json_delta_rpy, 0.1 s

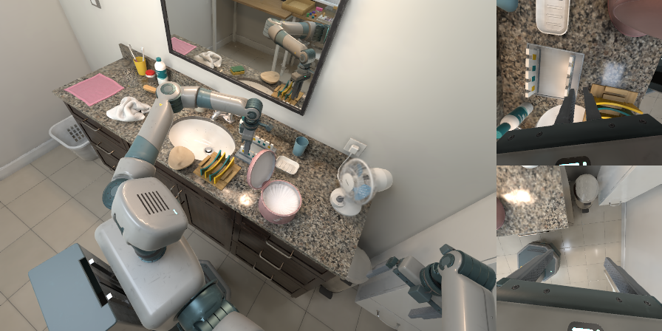R 509 -513 253, 0 0 -100, 0 -100 0, 128. L 637 247 105, 0 1 -100, -83 -56 -1, 20. Base. Camera 62 -258 984, 47 39 -80, 74 -67 10

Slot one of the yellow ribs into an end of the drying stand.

{"left": {"position": {"x": -12.8, "y": 1.5, "z": -0.4}, "rotation": {"roll": -0.3, "pitch": 0.3, "yaw": 6.3}}}
